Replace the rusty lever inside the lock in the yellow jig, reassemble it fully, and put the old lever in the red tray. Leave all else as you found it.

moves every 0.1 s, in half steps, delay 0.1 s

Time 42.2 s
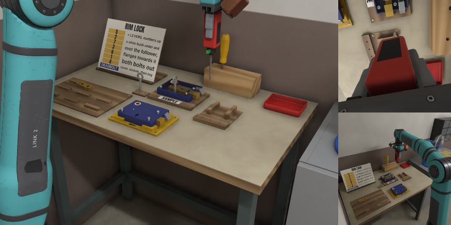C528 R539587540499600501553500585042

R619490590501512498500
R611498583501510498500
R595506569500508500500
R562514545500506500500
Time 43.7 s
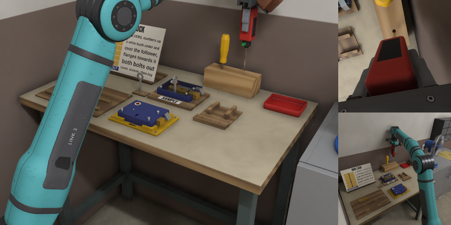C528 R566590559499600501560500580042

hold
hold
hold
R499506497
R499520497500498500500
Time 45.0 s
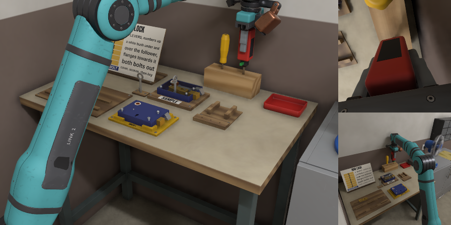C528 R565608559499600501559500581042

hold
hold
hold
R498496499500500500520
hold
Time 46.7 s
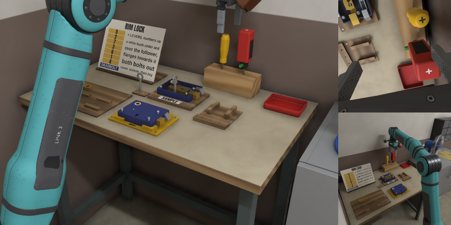C528 R543590554499600501559500581104

R376566423
R381568416498498499500
R384570415498498499500
R384570415
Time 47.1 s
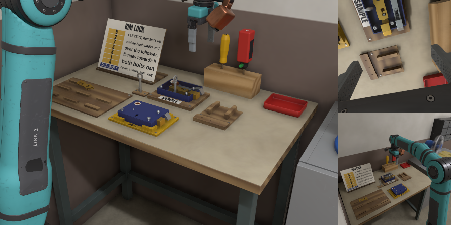C528 R521602540499600501558500581104

R384570415500498500500
R382570414500496500500
R384570415
R384570415
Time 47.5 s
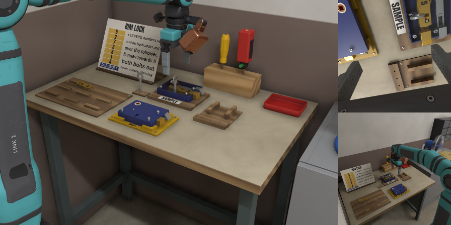C528 R501615525500600501557499582104

R392574421
R405580431500498500500
R434574449
R464554472
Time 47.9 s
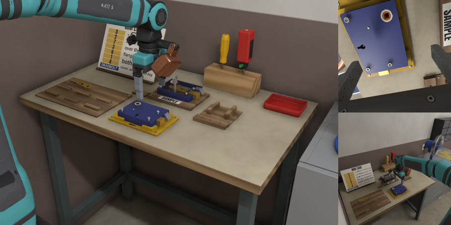C528 R483629512500600501556499583104

R487530490
hold
hold
hold
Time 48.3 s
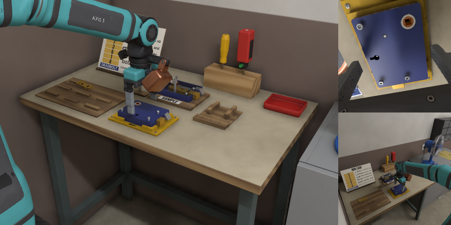C528 R480635510500600500556500583104

hold
hold
R501498498
R503498499
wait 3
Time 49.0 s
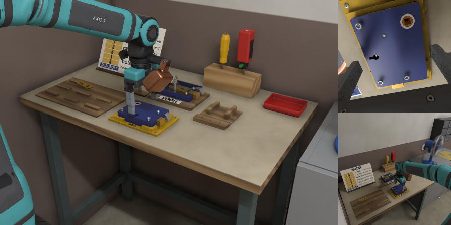C528 R480635510500600500556500583104

R498514499
R496528498
R496532498
R498518499
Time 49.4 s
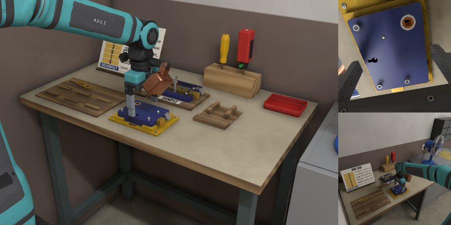C528 R480639510500600500556500583104

R498506499
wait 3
R498498499
hold
R497498501
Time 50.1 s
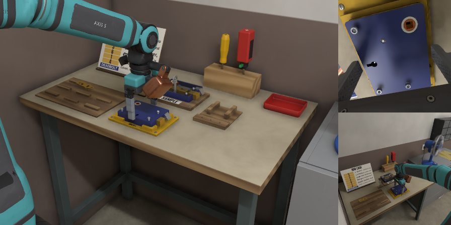C528 R480639510500600500556500583104

hold
R498498499
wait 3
R502498496
R504498495
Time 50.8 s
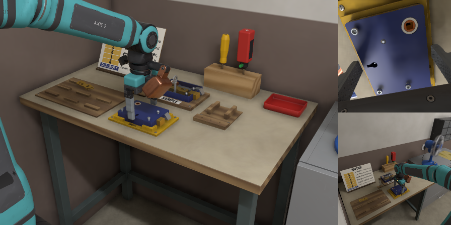C528 R480640510500600500556500583104

hold
R501498498498500499500
hold
hold
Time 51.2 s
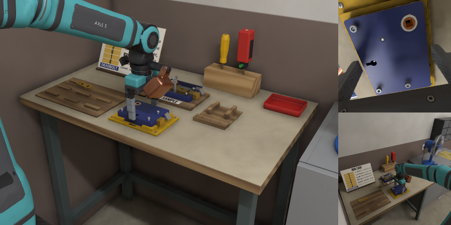C528 R480640510500600500556500583104

hold
hold
R498498499
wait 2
R498498499502500501500
R499496497
hold
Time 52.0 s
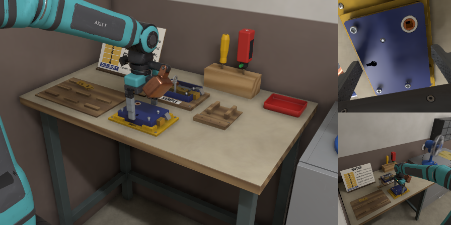C528 R480640510500600500556500583104

hold
hold
R498498499500500500493
hold
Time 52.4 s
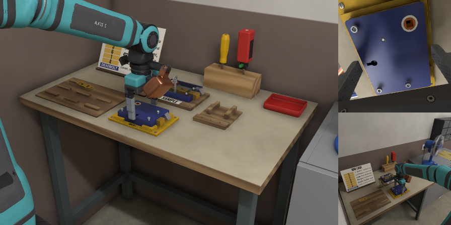C528 R480639510500600500556500583103

R498498499500500500493
R500498500500500500493
hold
R501498498500500500493
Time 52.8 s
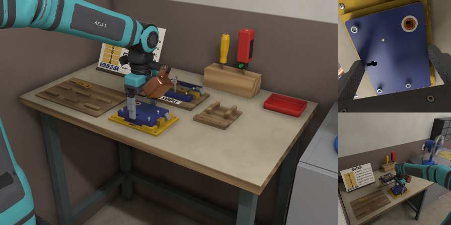C528 R480639510500600500556500583096

R499498497500500500504
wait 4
R498492499
R498486499
R498484499
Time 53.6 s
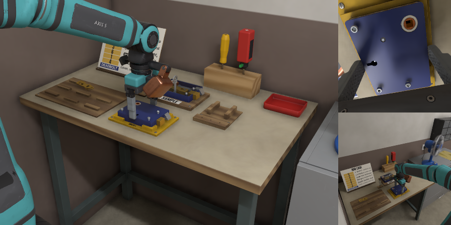C528 R480638510500600500556500583090

hold
hold
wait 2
R498486499500500500514
R498476499
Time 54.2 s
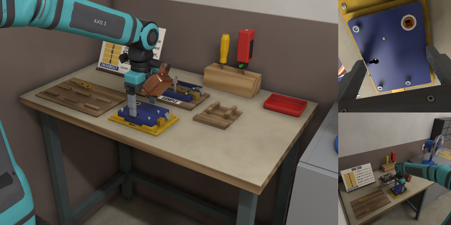C528 R480637510500600500556500583090

R498476499
hold
hold
hold
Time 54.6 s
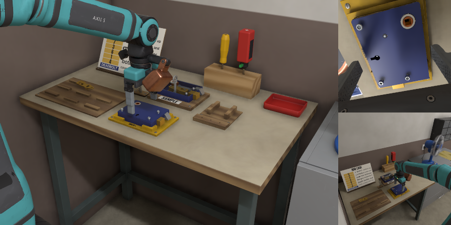C528 R480634510500600500556500583104

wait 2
R500514500501498498500
R500528500501496498500
R500530500
R498518499
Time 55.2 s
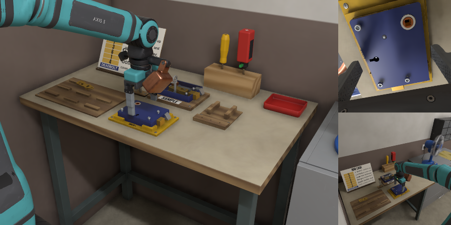C528 R480638510500600500554500584104

hold
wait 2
R498498499
R497498501
hold
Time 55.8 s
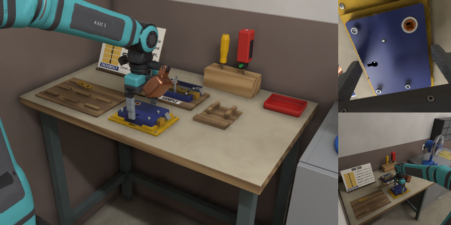C528 R480639510500600500554500584104

hold
hold
R502498496
R504498495
hold
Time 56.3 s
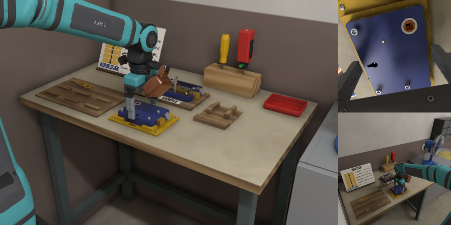C528 R480639510500600500554500584104

hold
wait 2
R496498498
R496498498499500502500
hold
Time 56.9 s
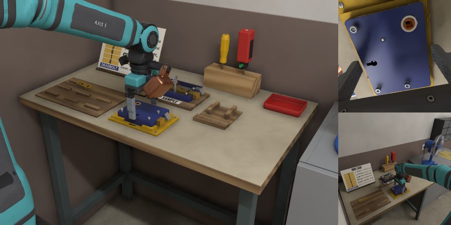C528 R480639510500600500554500584104

hold
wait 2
R500498500503498499500
R503498499
hold
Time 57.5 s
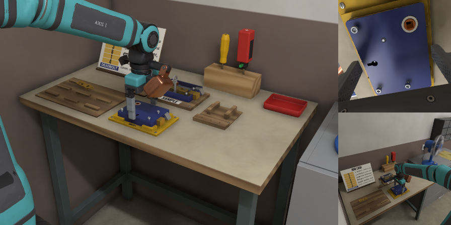C528 R480639510500600500554500584104

hold
hold
R496498500498502499500
R493498501
R493500501497502501500
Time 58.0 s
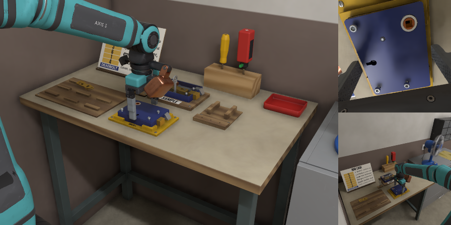C528 R480639510500600500554500584104

hold
hold
hold
hold
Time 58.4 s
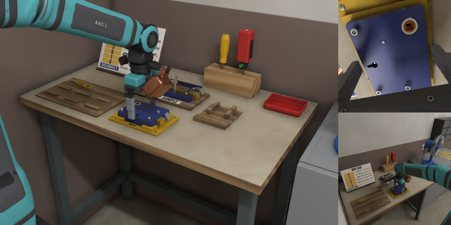C528 R480640511499600500554501584104

R502496496503498499500
R504496495
R504496495503498499500
R501498498501498498500
hold
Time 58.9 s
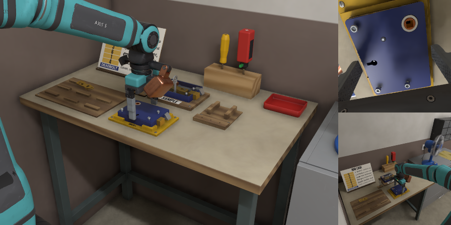C528 R481639510500600501553499585104

R498498499
hold
R501498498500500500493
hold
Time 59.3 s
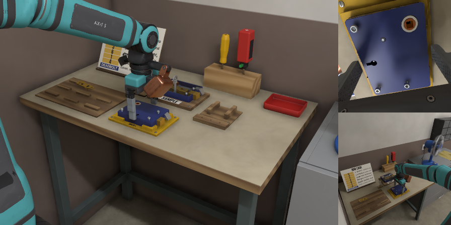C528 R480639510501600501553499585097

R501498498500500500493
hold
R498498499
hold
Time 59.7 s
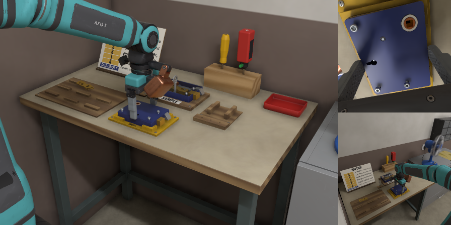C528 R480639510501600501553499585095

R498498499500500500493
hold
hold
hold
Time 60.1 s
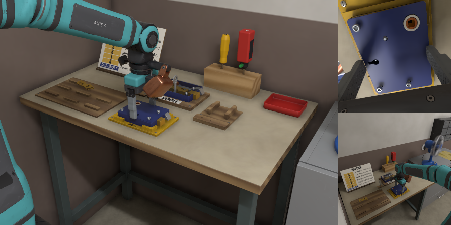C528 R480639510500600500553500585090

hold
hold
R500502500
R499498497500500500500
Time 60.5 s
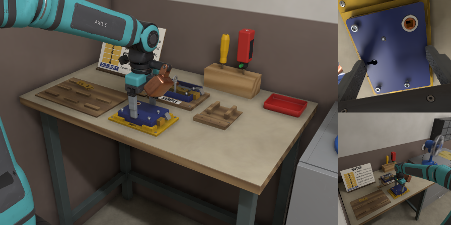C528 R480639510500600500553500585089

hold
hold
hold
hold
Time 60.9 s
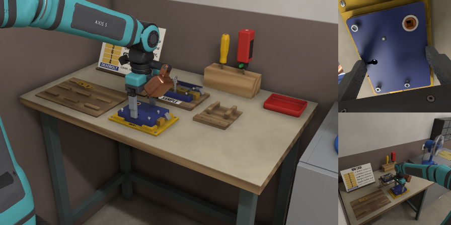C528 R480639510500600500553500585089

R498496499500500500515
R498494499
hold
hold
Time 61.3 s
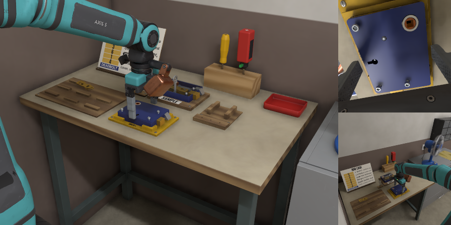C528 R480638510500600500553500585104

R498502499501504498500
R498506499503506499500
hold
R498502499
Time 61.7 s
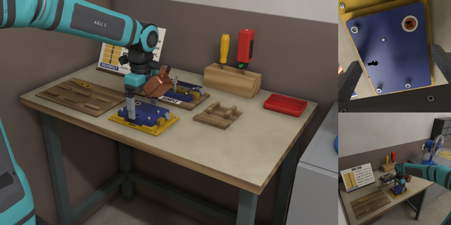C528 R480639510500600501555499583104

R498498499
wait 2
R498498499498502499500
R497498501497504501500
hold
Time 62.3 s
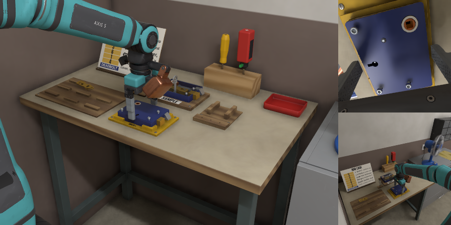C528 R480639510500600500556500583104

R498498499
hold
hold
hold
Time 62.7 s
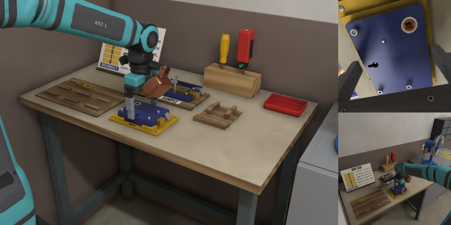C528 R480639510500600500557501582104

R501498498503498499500
R503498497503496499500
R504498495503496499500
hold
hold
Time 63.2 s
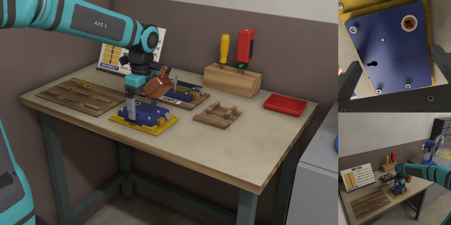C528 R481639510500600501555499583104

hold
R498498499501500498493
hold
R498498499500500500493
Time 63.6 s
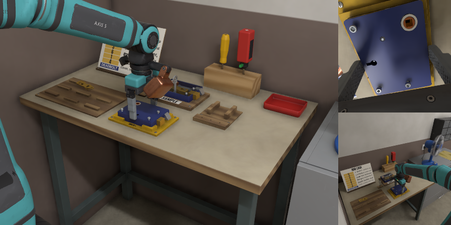C528 R480640510501600501555499583097

hold
R500498500500500500493
R500498500500500500504
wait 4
R500490500
R500484500
R500484500
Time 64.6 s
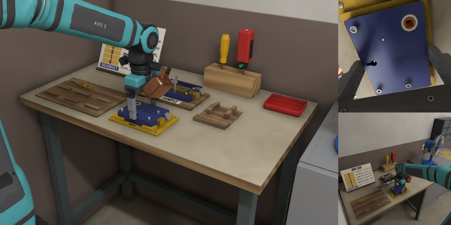C528 R480639510500600501555499583096

R499488497
hold
hold
hold
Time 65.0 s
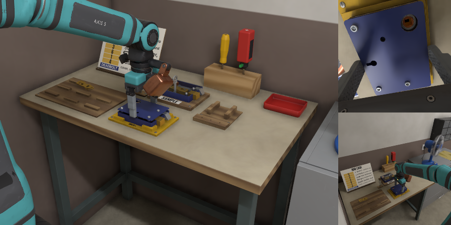C528 R481638510500600501555499583096

hold
R498478499
R504458500
R533442505
R570442509
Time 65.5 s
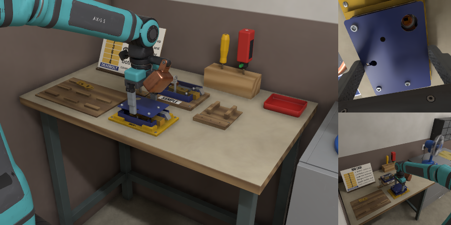C528 R482632510500600501555499583096

R611462515
R635484519
R647502522
R649508521
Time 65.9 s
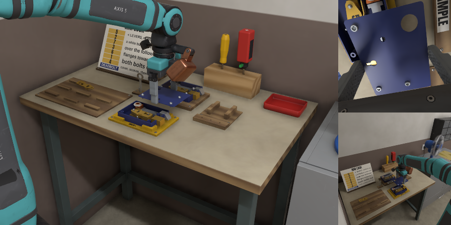C528 R503628514500600501555499583096

R649508521
R649508521
R647516522499500497500
R635526519
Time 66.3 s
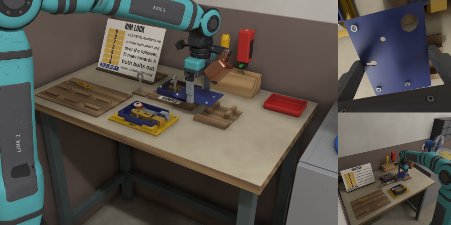C528 R533631518500600501555500583096

R596546514
R552558506
R516550502
R500530500
